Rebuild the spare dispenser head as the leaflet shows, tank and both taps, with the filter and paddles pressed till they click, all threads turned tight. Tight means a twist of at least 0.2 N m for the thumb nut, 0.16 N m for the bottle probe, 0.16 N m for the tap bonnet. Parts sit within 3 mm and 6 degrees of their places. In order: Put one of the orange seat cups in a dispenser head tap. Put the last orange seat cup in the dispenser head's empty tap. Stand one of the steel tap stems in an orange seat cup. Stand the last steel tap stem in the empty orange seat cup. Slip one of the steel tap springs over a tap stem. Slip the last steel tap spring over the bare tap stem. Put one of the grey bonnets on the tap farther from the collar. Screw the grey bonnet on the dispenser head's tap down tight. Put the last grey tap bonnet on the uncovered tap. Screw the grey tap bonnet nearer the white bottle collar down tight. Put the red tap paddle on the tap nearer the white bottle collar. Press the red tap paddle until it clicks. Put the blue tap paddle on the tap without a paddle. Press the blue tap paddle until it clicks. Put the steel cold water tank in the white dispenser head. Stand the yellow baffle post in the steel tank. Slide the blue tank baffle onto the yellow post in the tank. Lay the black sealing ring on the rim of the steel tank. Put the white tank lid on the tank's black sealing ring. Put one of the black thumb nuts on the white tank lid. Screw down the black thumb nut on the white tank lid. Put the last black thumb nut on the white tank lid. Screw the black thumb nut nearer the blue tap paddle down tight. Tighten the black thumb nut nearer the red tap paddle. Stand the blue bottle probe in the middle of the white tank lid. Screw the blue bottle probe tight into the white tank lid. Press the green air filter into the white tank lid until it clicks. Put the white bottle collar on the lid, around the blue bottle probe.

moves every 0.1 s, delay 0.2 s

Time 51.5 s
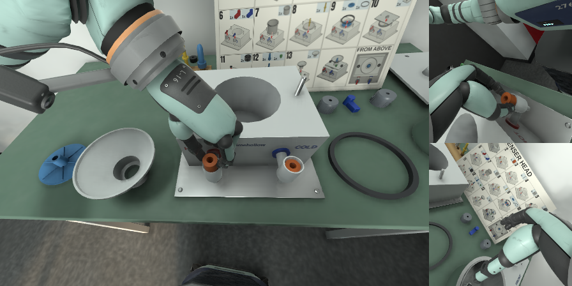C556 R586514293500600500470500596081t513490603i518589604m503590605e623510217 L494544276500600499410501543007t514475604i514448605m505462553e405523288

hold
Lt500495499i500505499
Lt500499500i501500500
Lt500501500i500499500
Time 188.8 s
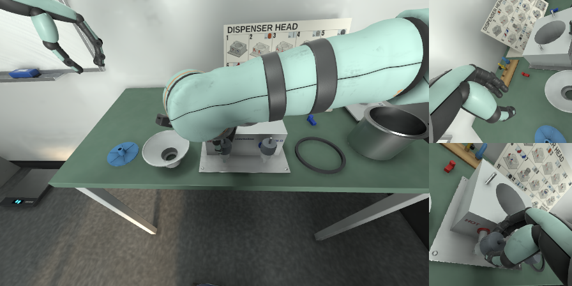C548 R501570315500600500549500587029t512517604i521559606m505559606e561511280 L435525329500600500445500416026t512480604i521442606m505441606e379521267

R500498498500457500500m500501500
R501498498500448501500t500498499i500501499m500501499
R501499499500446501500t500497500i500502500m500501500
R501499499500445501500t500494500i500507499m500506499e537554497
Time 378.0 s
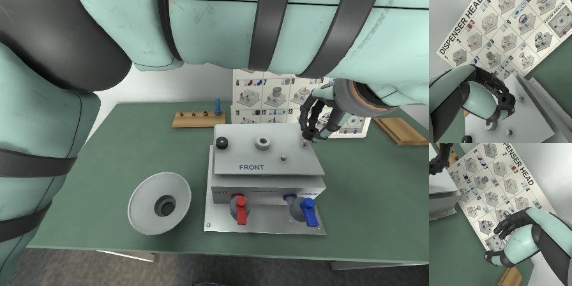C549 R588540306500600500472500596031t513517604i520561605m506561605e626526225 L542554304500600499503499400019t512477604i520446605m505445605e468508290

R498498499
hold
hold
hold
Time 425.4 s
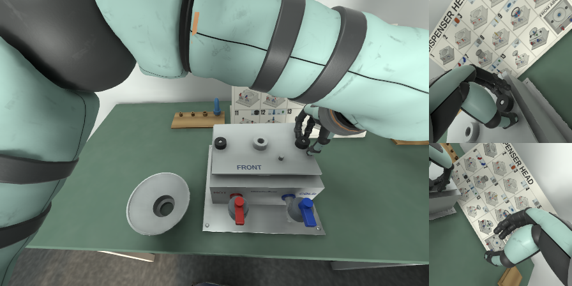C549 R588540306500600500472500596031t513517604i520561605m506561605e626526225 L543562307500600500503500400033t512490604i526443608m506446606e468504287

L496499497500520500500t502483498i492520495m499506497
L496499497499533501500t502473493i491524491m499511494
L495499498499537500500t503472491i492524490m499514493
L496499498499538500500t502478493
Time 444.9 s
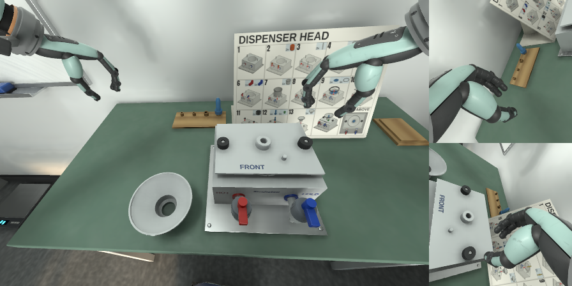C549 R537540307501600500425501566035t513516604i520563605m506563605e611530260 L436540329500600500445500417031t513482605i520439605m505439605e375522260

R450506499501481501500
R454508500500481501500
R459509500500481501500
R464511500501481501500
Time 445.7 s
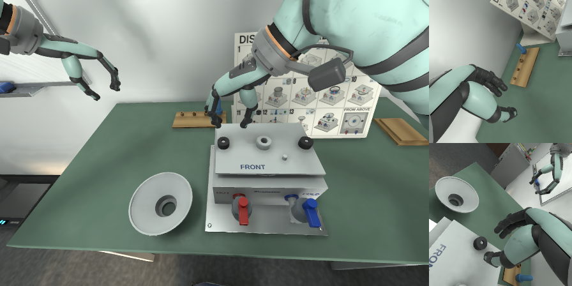C549 R501549307500600500401500514035t513516604i520563605m506563605e583540281 L436539329500600500445500417031t513482605i520439605m505439605e375522260

R498509498
R500502498500499500500
hold
hold
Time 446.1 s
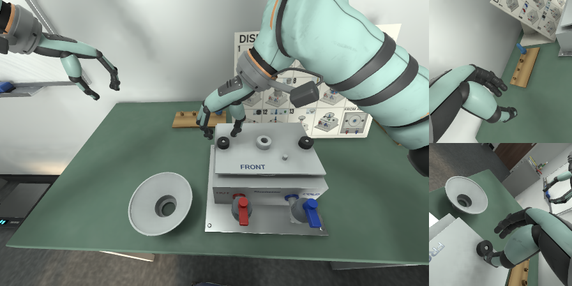C549 R499554307500600500400500504035t513516604i520563605m506563605e581544282 L436539329500600500445500417031t513482605i520439605m505439605e375521260

hold
hold
R502498499
R503498499
hold
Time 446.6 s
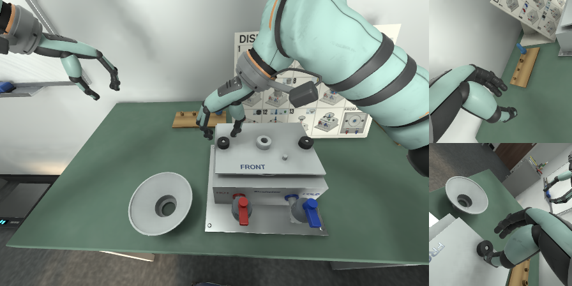C549 R499554307500600500400500504035t513516604i520563605m506563605e581544282 L436539329500600500445500417031t513482605i520439605m505439605e375522260

hold
R501507498
R500514497
R500514497
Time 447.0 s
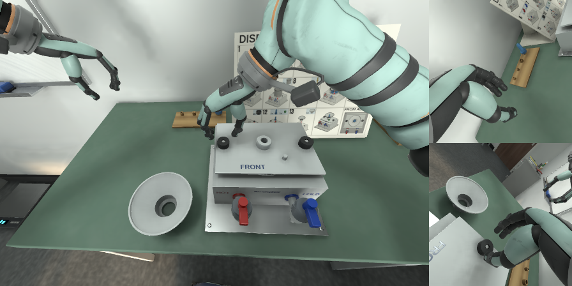C549 R500556307500600500400500505035t513516604i520563605m506563605e582545282 L436539329500600500445500417031t513482605i520439605m505439605e375522260

R501510498
R501505498
hold
hold
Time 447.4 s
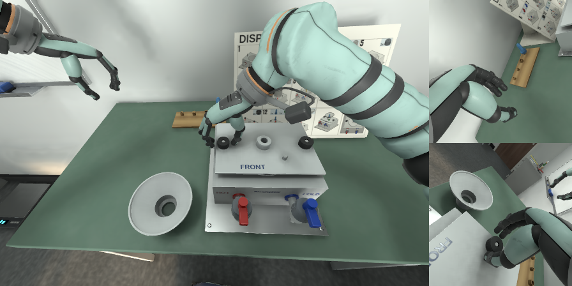C549 R499561307500600500400500504035t513516604i520563605m506563605e583549282 L436539329500600500445500417031t513482605i520439605m505439605e375521260

Rt500502500i500498500m500497500
Rt500504500i500496500m500495500
hold
Rt500504500i500496500m500495500
Rt500503500i500496500m500495500
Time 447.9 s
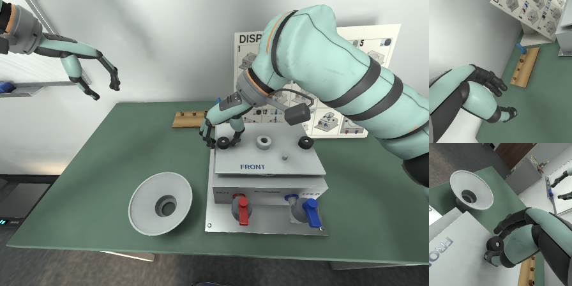C549 R499561307500600500400500504028t513519604i520559605m506559605e583549282 L436539329500600500445500417031t513482605i520439605m505439605e375522260

Ri500496500m500495500
Rt500498500i500496500m500495500
Ri500496501m499500500
Ri500496500
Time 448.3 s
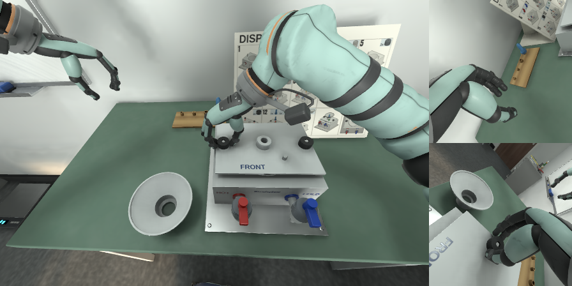C549 R499561307500600500400500504023t513520604i520555605m506555606e583549282 L436539329500600500445500417031t513482605i520439605m505439605e375522260

Ri500495500
Ri500494500
Rt500506500i499497499m500496499
Rt501517496i498492496m500491496
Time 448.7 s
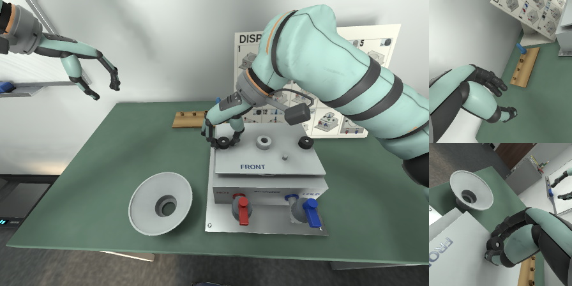C549 R499561307500600500400500504023t513518604i521552606m505556606e583549282 L436539329500600500445500417031t513482605i520439605m505439605e375522260

Rt503527491i497487494m500486494
hold
Rt502520494i498490497m500490496
R501498500500501500500t502522492i498489496m499488495
R501498500500508500500t502525491i497487495m499487494
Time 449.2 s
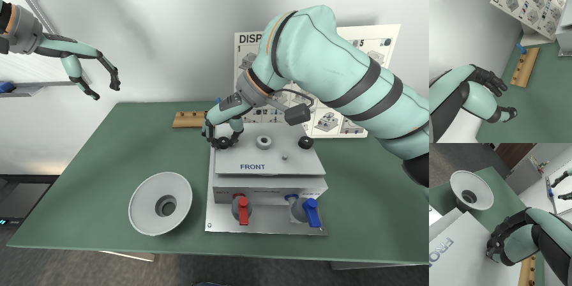C549 R499561307500600500400500504017t513522604i520550605m506554605e583549282 L436539329500600500445500417031t513482605i520439605m505439605e375522260

R501498500500515500500t503526489m499486493
R501498500500518500500m499486494
R501498500501518500500
R501498500501518500500t503526490
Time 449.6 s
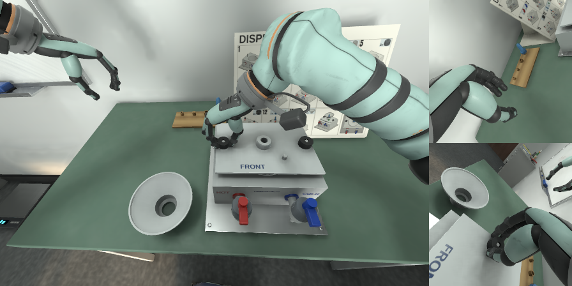C549 R499561307500600500403500523017t513523604i520550605m505554605e585547281 L436539329500600500445500417031t513482605i520439605m505439605e375522260

R501498501500519500500e502494499
R501498501500519500500
R501498500500519500500
R501498500500519500500
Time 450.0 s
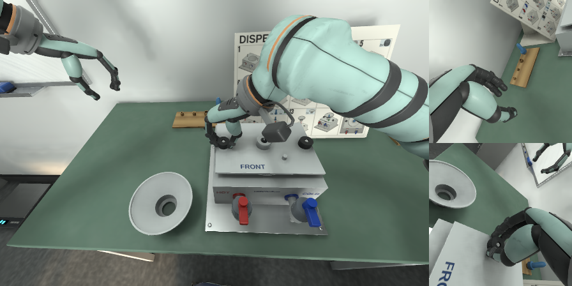C549 R499561307500600500414500551017t512523604i520550605m504554605e586544281 L436539329500600500445500417031t513482605i520439605m505439605e375522260

R501498501500519500500
R502498500500519500500
R502498500500519500500
R502498500501519500500
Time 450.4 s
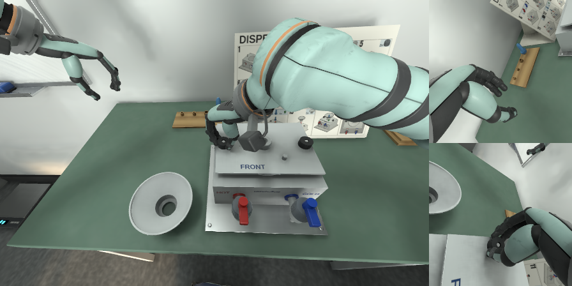C549 R499561307500600500429500570017t512523604i520550605m504554605e586538280 L436539329500600500445500417031t513482605i520439605m505439605e375522260

R502498500501518500500
R502498500500511500500
hold
hold
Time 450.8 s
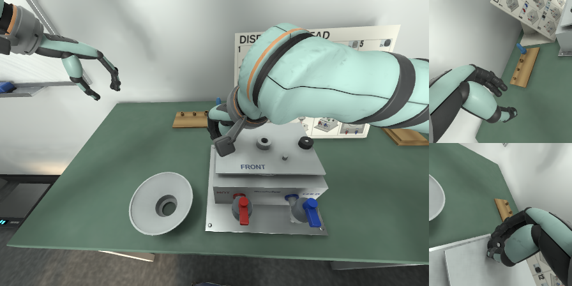C549 R499561307500600500447500585017t511523604i520550605m504554605e585532280 L436540329500600500445500417031t513482605i520439605m505439605e375522260

R501499499500500500500
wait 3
R501499499500500500500
hold
hold
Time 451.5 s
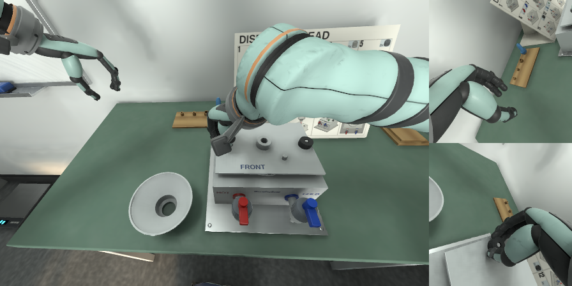C549 R499561307500600500447500585016t511523604i520549605m504554605e585532280 L436539329500600500445500417031t513482605i520439605m505439605e375522260

hold
Rt504525490i498489495
R502498499500502500500t502513497i499494498m501493497
R502498500500500499500t500499500i500501500m500500501
R502498499500484499500m500501500
R502499499500466500500t500499500i500501500m499502500
R502499499500458501500t500499500i500501500m500502500
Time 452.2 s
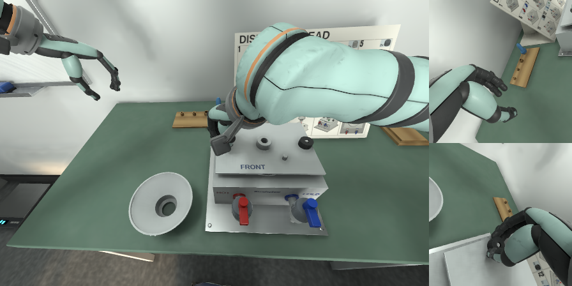C549 R499561307501600500439501579020t512521604i520552605m504555606e586534280 L436539329500600500445500417031t513482605i520439605m505439605e375522260

R502498499500457501500t499497500i500503500m500503500
R500499499500456501500t500495500i500509500m500505500e490527505
R500499499500458501500t501503501i500500499m501497500
R501498498500475500500t501506501i500499500m501495500
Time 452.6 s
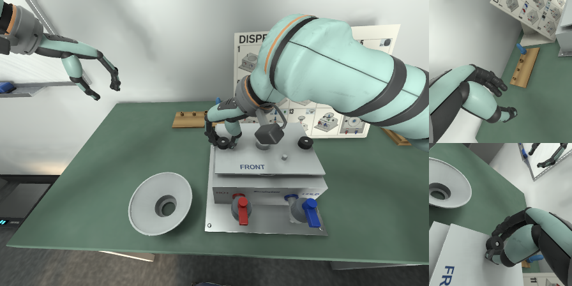C549 R499561307501600500406501534025t512519604i520554605m504557606e585546281 L436539329500600500445500417031t513482605i520439605m505439605e375522260

R502498497t501506500i500499500m501495500
Rt500501499i500502500m501494499
R501499498500502500500t501504499i500499500m500499499
R500499499500508500500t502515496i499493498m500493497
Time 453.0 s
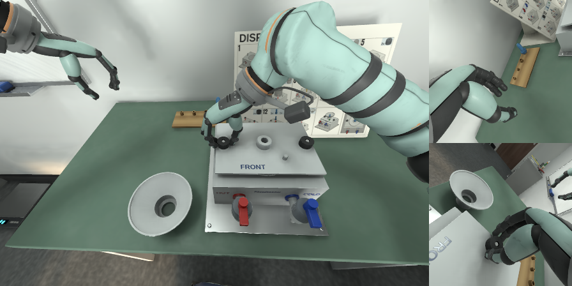C549 R499561307500600500400500504022t512520605i520556605m505555606e583547281 L436539329500600500445500417031t513482605i520439605m505439605e375521259

R501498499500515500500t503526492i498488497m499488495
R501498498500518500500t504533487i498486495m499485493
R500498498501518500500t504528489i499489496m499486493
R500498499501518500500t505523492i499492498m500488495
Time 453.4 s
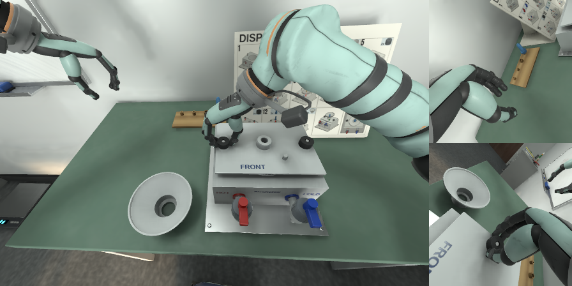C549 R499561307500600500402501519018t511523604i520553604m505554605e585545281 L435539329500600500445500417031t513482605i520439605m505439605e375521259

R500498500500518501500t507526490i498491497m500486494
R500498500500519501500t508529488i498490496m500485493
R500498499500519500500t509531487i498489496m500484493e501493499
R500498500500518500500
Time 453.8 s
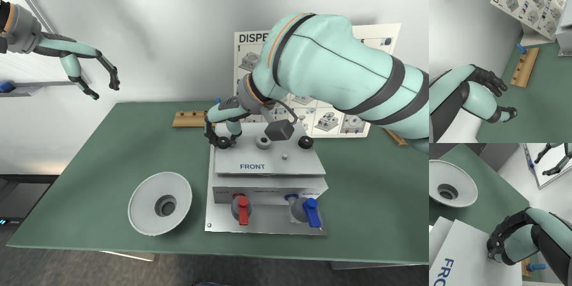C549 R499561307500600500411500545017t509523604i520552605m504554605e587541280 L435539329500600500445500417031t513482605i520439605m505439605e375521260

R500498500500518500500t509530487
R500498499500518500500
R500498499500518500500
R500498499500519500500
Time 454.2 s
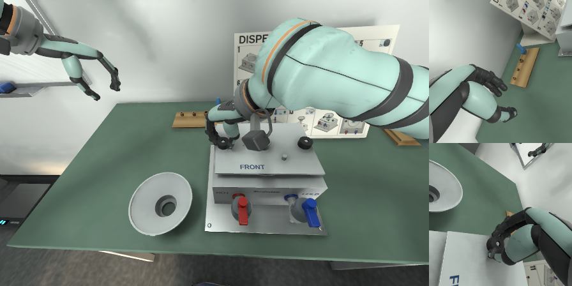C549 R499561307500600500429500571017t509523604i520552604m506554605e587537280 L435540329500600500445500417031t513482605i520439605m505439605e375522260

R500498499500517499500t510530487m498483492
R500498499500511499500
hold
hold
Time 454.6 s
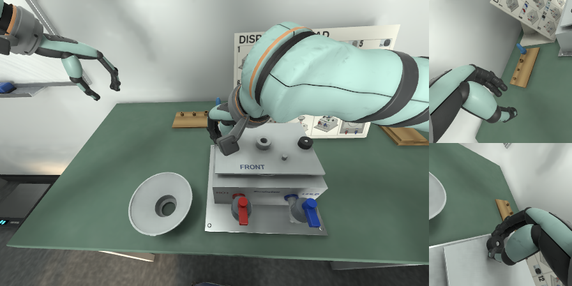C549 R499561307500600500446500584017t509523604i520552604m505554605e585530280 L436539329500600500445500417031t513482605i520439605m505439605e375522260

R500498499500501500500t509524492i498491497m500487495
R500498499500499500500t503508498i499497499m500496498
R500498499500483500500t500499500i500501500m500501500
R500499499500466500500t500499500i500501500
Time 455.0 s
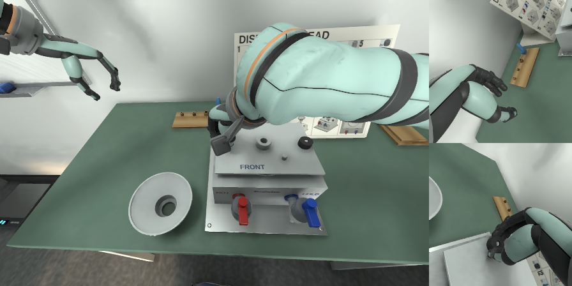C549 R499561307500600500448500585018t510523604i520552605m505554606e585530280 L436539329500600500445500417031t513482605i520439605m505439605e375522260

R501499499500458500500t500499500i500502500m500502500e505536501
R501499499500457501500t499499499i500503500m500503500
R501499499500456501500t499496499i500506500m500506500
R501499499500458500500t502503500i500499501m501496500
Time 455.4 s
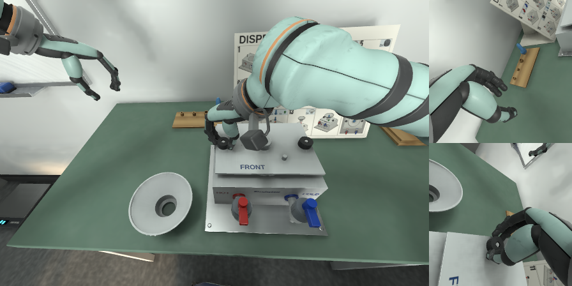C549 R499561307501600500413501549023t510520605i520554605m505556606e586543280 L436540329500600500445500417031t513482605i520439605m505439605e375522260

R501498498500475500500t503501501
Rt503501500
Ri500494500m500494500
R501499498500502500500i500494500m500499500
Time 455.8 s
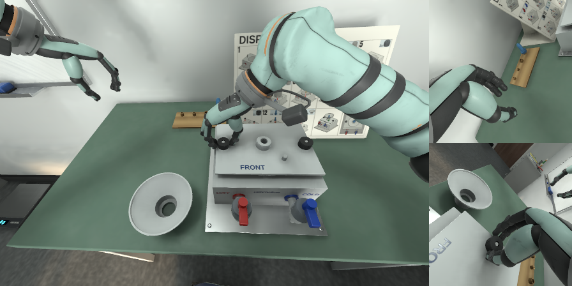C549 R499561307500600500400500504023t512519605i520555606m506554606e583547281 L436540329500600500445500417031t513482605i520439605m505439605e375522259

R501499498500508500500i500493500
R502499499500515500500t501512498i499495498m499493497
R502499499500518500500t502523493i498490495m499487494
R502499499500518500500t503531488i497486493m499483491e505497498
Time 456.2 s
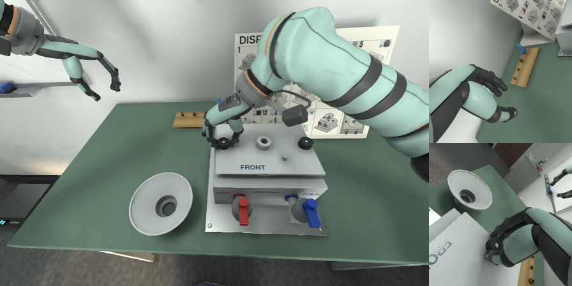C549 R499561307500600500401500516020t513519604i521550606m506554606e585546281 L436540329500600500445500417031t513482605i520439605m505439605e375522260

R501498500500519500500t504529489
R501498500500519500500m498482491
R501498500501519500500t507529489i497488495
R501498500501519500500
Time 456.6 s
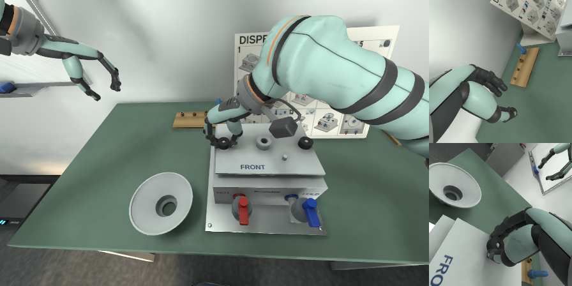C549 R499561307500600500408500539017t510522604i521549605m509553606e587543280 L436540329500600500445500417031t513482605i520439605m505439605e375522260

R502498500500519500500
R502498500500518500500
R502498499500518500500
R502498499500519500500t509529488
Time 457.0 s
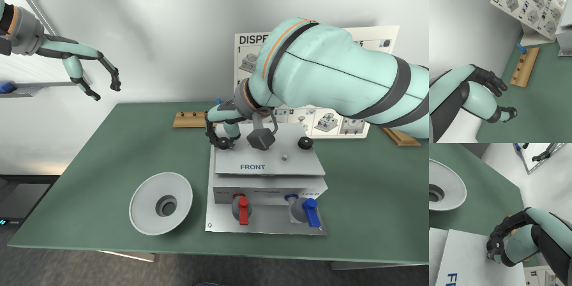C549 R499561307500600500422500563017t510522604i521549605m508554606e587537280 L436540329500600500445500417031t513482605i520439605m505439605e375522260

R502498499501519500500
R502498499501517500500
R501498499500511500500
hold
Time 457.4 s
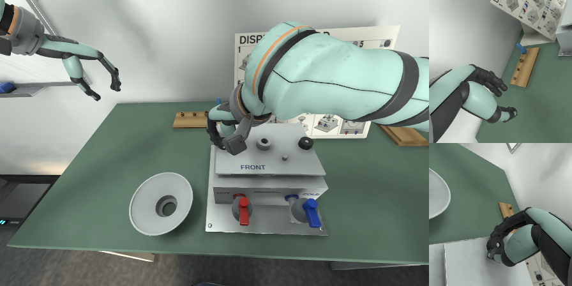C549 R499561307500600500442500582017t511522604i521549605m508554606e586530279 L436540329500600500445500417031t513482605i520439605m505439605e375522260

hold
Rt509529488m496481490
Rt507522492i497490496m497485493
R501498498500501500500t502508498i499497499m498495498
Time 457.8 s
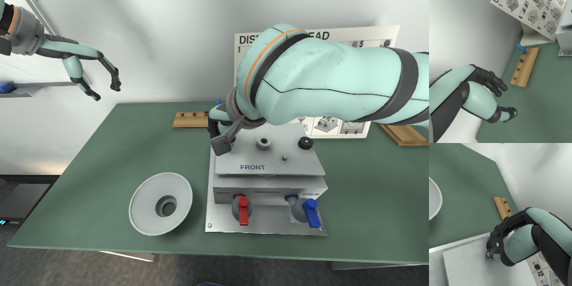C549 R499561307500600500448500585017t512522604i521549605m508554606e585529279 L436540329500600500445500417031t513482605i520439605m505439605e375522260

R501498498500499500500t499500500i500501500m499501500
R501498498500483500500t499499500i500501500m500501500e505520501
R501499498500466500500t500498500i500501500m501501500
R502499499500459500500t500498500i500502500m501502500
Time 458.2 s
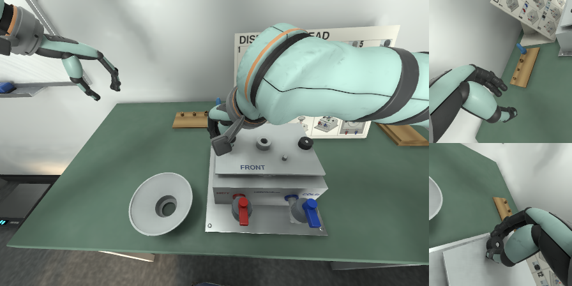C549 R499561307501600500439500579021t512520604i522551605m508556606e586532280 L436540329500600500445500417031t513482605i520439605m505439605e375522260

R501499499500457500500t500495500i500507500m500506500
R500499499500456500500t500494500i500511500m498507499e491527505
R500499499500458501500t501504500i498498500m496494499
R501499498500475501500m497493499
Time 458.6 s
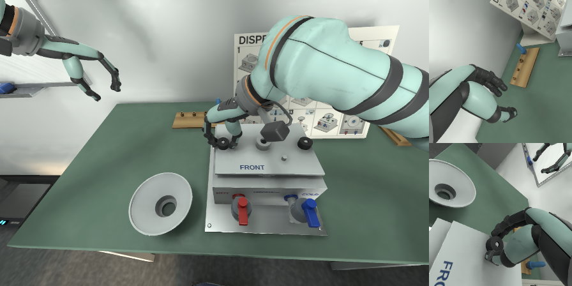C549 R499561307501600500403501526030t512516604i522557605m508561606e585544281 L436540329500600500445500417031t513482605i520439605m505439605e375522260

R502499498i499494500m498494500
Rt501500500i500494500m500495500
R501498498500502500500i500494500m500497500
R501498498500508500500t501507499i499496499m500497499
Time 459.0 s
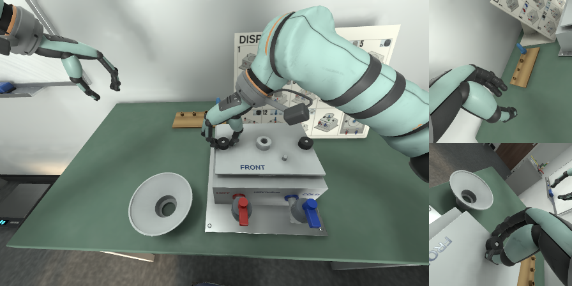C549 R499561307500600500400500504022t512519604i520553606m505555606e583547281 L436540329500600500445500417031t513482605i520439605m505439605e375522260

R501499499500515500500t502520495i498493497m499492496
R501499499500518500500t503530489i497489494m499487493
R501498499501518500500t502524492i498491496m499490495
R501498500501518500500t503522493m500489495
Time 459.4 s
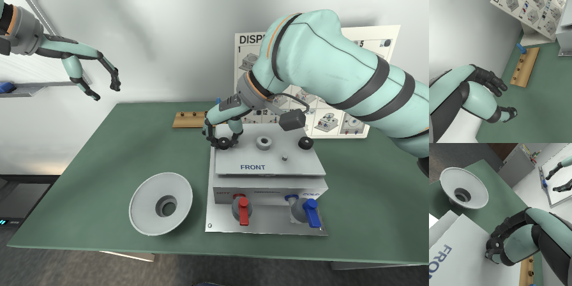C549 R499561307500600500403500523017t512522604i520550605m505553605e586545281 L436540329500600500445500417031t513482605i520439605m505439605e375522260

R501498501500519500500t505524491i498490496m500487494
R501498501500519500500t507527490i498489496m500485493
R501498501500519500500t508528488i498489495m499484492
R501498501500519500500
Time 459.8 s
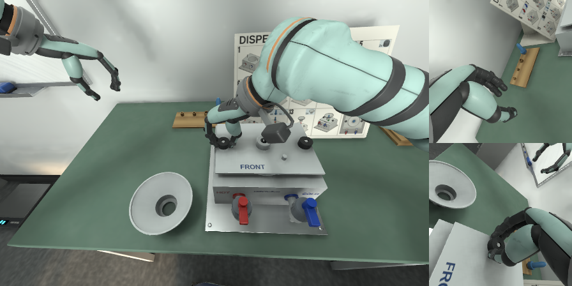C549 R499561307500600500412500548017t508522604i520549604m506554605e588541280 L436540329500600500445500417031t513482605i520439605m505439605e375522260

R502498501500519500500t511528489i498490496
R502498501501519500500
R502498501501519499500
R502498501500519499500
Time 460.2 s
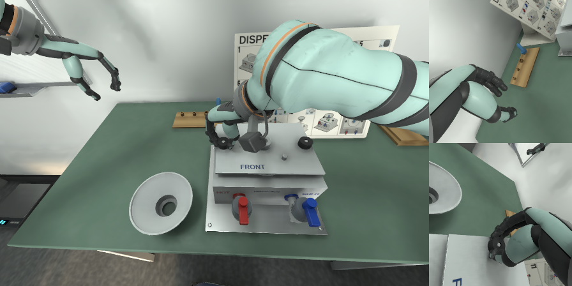C549 R499561307500600500429500571016t509523604i521549604m507555605e588535279 L436540329500600500445500417031t513482605i520439605m505439605e375522260

R502498501500518500500t511528489m497483492e492491502
R502498501501511500500
Rt512528488m497482491
R503498501500502500500
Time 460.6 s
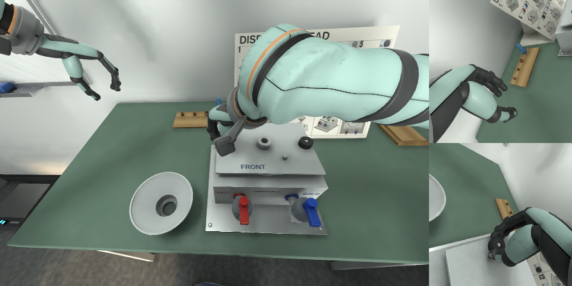C549 R499561307500600500446500584016t508523604i521548604m507555605e585530280 L436540329500600500445500417031t513482605i520439605m505439605e376522260

hold
R501499499500500500500t513528488
hold
hold
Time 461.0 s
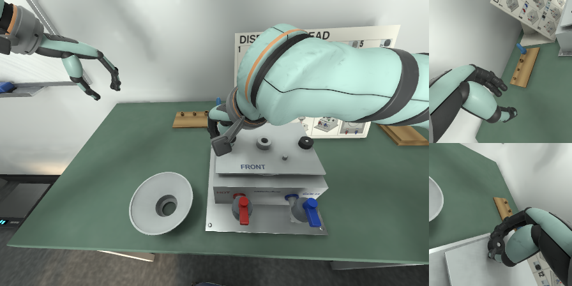C549 R499561307500600500447500585016t509523604i521548604m509555605e585530280 L436539329500600500445500417031t513482605i520439605m505439605e375522260

Rt511530487i496489495m495479490
Rt500522491i497488496m495478490
Rt494511495i498488495m496485494
Rt493510495i498487495m497486494
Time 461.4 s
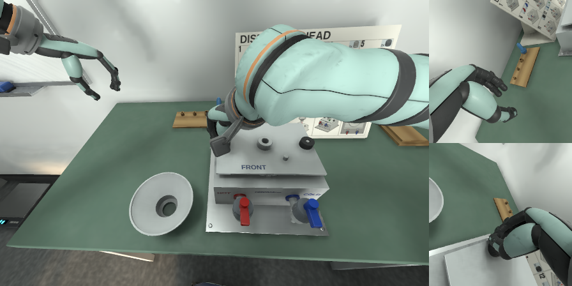C549 R499561307500600500447500585000t523541598i519546604m508550604e585530279 L436540329501600499445500417031t513482605i520439605m505439605e376521259

Rt494511495i497486495m497485494
Rt496509495i496488495m499485493
R506497497500502500500t495499500i499496499m499493497
R506498498500497500500t492483504i500509501m501504499
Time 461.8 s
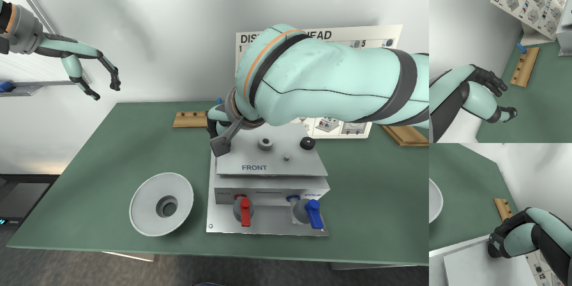C549 R499561307500600500447500585000t522542598i520546605m504551605e586530279 L436540329501600500445500417031t513482605i520439605m505439605e376521259

R506498497500480499500t491474505i501514501m498510500
R506497497500464499500t490471506i501514501m499511500
R506500499500457500500t488468506i500510500
R503501502500456501500t487477502i500504500m499503500
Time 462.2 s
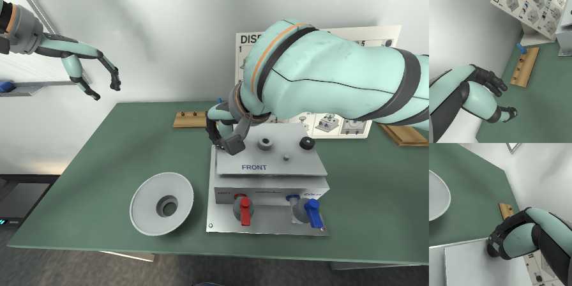C549 R499561307501600500426501567018t521528601i520558606m506559605e588535280 L436539329501600500445500417031t513482605i520439605m505439605e376522260

R499500501500455501500t496496501e488527506
R498498499500461500500t500506501i500493500m500496501
R500498497500479500500t502506500m500496500
R502498497t502506500i500492499m500495500
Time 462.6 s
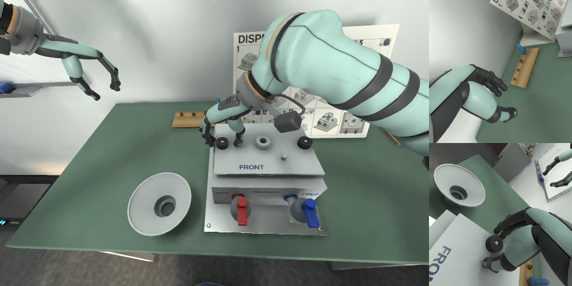C549 R499561307500600500400500509037t511511604i520561606m505561605e584545281 L435540329500600499445500417031t513482605i520439605m505439605e375521259

Rt501505500i500492499m500494500
R502499498500503500500i500493499m500495500
R501499499500510500500t500504500i500498500m500495500
R500499499500516500500t500505500i500501500m500500499
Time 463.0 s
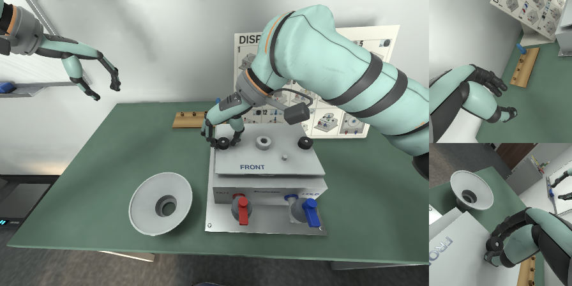C549 R499561307500600500400500506023t512518604i520552606m505555606e584546281 L436540329500600500445500417031t513482605i520439605m505439605e375522260

R501498499500518500500t500505500
R502498499501518500500t501508498i499495498m500495498
R501499499501518500500t502518495i498488496m500488496
R500498499500518500500t504525491i497483494m499484494
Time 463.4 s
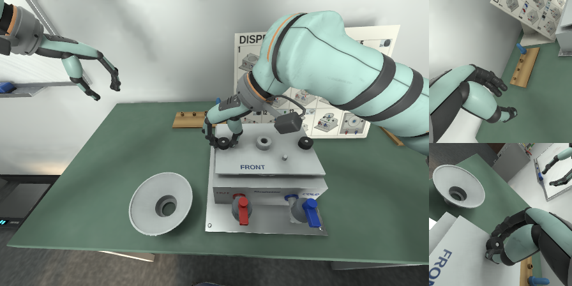C549 R499561307500600500405500531020t512521605i521553606m505556605e587543280 L436540329500600500445500417031t513482605i520439605m505439605e375522260

R501498499500518500500t504526490m499484493
R501498499500518500500t505520493i498490496m499488495
R501498500500519500500t507522493i497489496m499487495e499492500
R501498500500519500500t509525491i497488496m499485494
